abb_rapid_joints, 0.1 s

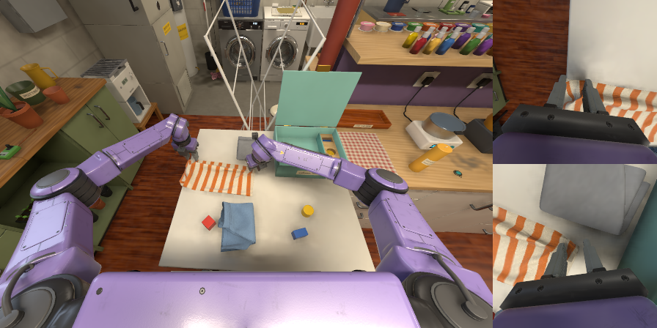R joints 66 27 98 93 31 88 17, 545 -36 31, 29 13 -95, 41 -91 0, 33. L joints 73 43 96 76 49 91 -1, 601 259 28, 9 -1 -100, -15 -99 -1, 33. Torso joints 806. Base. Head 0 55. Camera 123 0 651, 57 0 -82, 0 -100 0
T_ROB_R: MoveAbsJ [66.1,27.5,97.5,93.4,30.6,87.7,17.5], vmax, fine, tool0;
T_ROB_R: g_MoveTo 33.0;
T_ROB_L: MoveAbsJ [72.6,42.6,95.5,76.4,49.3,91.4,-1.1], vmax, fine, tool0;
T_ROB_L: g_MoveTo 33.1;
Set_torso [805.9];
Set_base [0.0,0.0,0.0];
Set_head [-0.1,55.0];

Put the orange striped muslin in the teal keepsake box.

T_ROB_R: MoveAbsJ [69.4,28.2,98.7,95.7,32.1,91.8,16.2], vmax, fine, tool0;
T_ROB_L: MoveAbsJ [76.3,44.0,95.2,78.9,49.8,95.5,-2.1], vmax, fine, tool0;
Set_head [0.1,55.0];
